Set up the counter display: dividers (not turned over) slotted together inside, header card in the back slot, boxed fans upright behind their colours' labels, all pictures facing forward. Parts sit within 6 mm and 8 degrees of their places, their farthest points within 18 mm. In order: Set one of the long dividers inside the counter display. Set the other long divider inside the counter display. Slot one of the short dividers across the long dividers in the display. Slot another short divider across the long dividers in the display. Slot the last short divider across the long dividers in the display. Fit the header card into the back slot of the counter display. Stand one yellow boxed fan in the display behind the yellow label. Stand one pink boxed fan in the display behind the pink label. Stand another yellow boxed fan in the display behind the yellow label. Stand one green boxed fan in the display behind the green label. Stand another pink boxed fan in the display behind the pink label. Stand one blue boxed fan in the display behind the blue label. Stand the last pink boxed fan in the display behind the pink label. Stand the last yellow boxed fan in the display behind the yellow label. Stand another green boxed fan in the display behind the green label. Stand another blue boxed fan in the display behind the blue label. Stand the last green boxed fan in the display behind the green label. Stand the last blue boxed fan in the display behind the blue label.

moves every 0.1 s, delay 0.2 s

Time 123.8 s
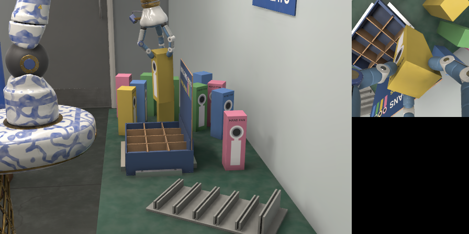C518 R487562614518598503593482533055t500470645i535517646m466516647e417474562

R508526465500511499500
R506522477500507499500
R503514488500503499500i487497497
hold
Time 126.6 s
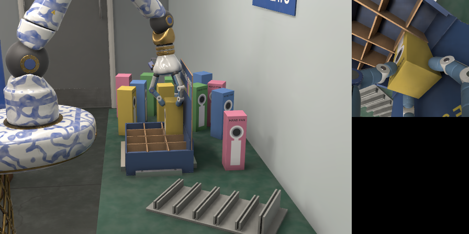C518 R496598599513599489599489512055t500470645i535517646m466516647e438483570

R499500500t500501500i492498499m508498498
Rt500501500i499500500m501500500
R499499500t500499500i501500500m499500500
R499498500t500498500i501501500m499501500
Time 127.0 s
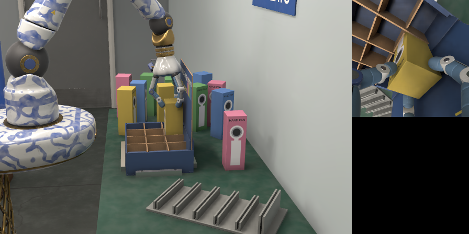C518 R496598599513599489599488512055t500470645i535517646m465516647e438483570

Rt500497500i501501500m499501500
Rt500497500i502502500m498501500
Rt500490501i506505500m495505500
Rt500488501m495506500
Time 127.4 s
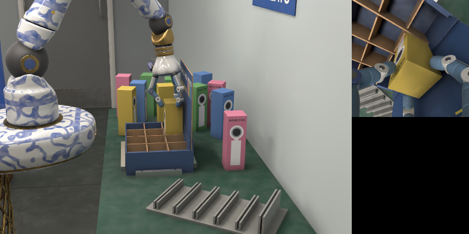C518 R496598599513599489599489512060t500468645i537518647m463517647e438483570

R500499500t500495501i499501500m501502500
R500490500t500494501i501502500m498503500
R500479501t500490500i506505500m494505500
R494473511500498500500t500488500m492505500
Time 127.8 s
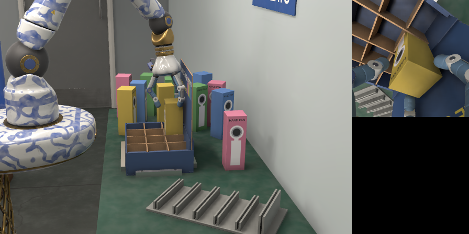C518 R496597600513599489599489512072t500458646i540522647m460522647e438482570

R488472524500496501500m495503500
R483478536500494501500
R480487544500493502500
R482493549500492502500
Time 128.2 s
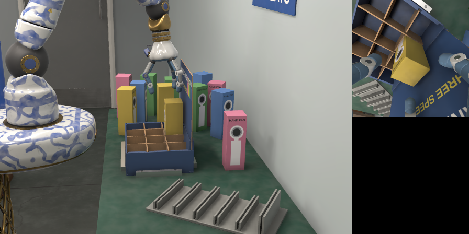C518 R493586607513599490598489516091t500446647i547527647m454526647e432480569

R486495551500490502500
R494496551500488503500
R504497551500486503500
R520499545500484503500
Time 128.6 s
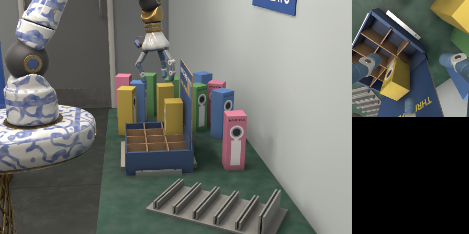C518 R485583628511599491595492530091t500446646i547527647m454526647e433482576

R534499536501482503500e534530518
R545500523501482504500
R551500511501482503500
R550501500502482502500
